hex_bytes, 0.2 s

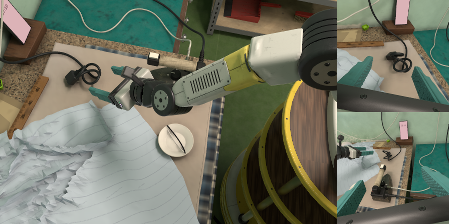R 328 630 783, -83 54 -16, -18 2 98, 110. L -97 873 529, -65 57 50, 61 0 79, 78. Camera 1052, 8 89 45, 100 -9 0

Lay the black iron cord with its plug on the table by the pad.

done
